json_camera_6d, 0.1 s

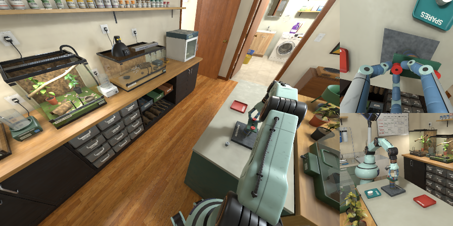R 609 42 814, 0 72 69, -78 44 -46, 22, tips 0 -18 146, 17 10 147, -17 9 147. Base. Camera 739, 0 -73 -69
{"arm": {"position": [0.609, 0.042, 0.814], "rotation": [0.632, 0.535, -0.561, -0.775, 0.436, -0.457], "gripper": 0.022, "thumb": [0.000, -0.018, 0.146], "index": [0.017, 0.010, 0.147], "middle": [-0.017, 0.009, 0.147]}, "base": [0.000, 0.000, 0.000]}

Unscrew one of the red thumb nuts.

{"arm": {"position": [0.608, 0.042, 0.814], "rotation": [0.300, 0.658, -0.690, -0.954, 0.208, -0.217], "gripper": 0.029, "thumb": [0.000, -0.022, 0.146], "index": [0.021, 0.012, 0.146], "middle": [-0.020, 0.011, 0.146]}, "base": [0.000, 0.000, 0.000]}
